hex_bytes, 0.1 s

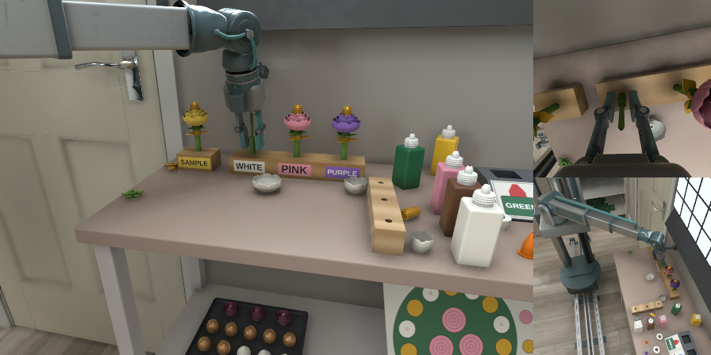R -34 208 715, 9 96 25, 94 0 -35, 22. Base. Camera 1077, -1 38 92, 100 1 0

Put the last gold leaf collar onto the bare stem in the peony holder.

7D38007857F27E1827C56800800800
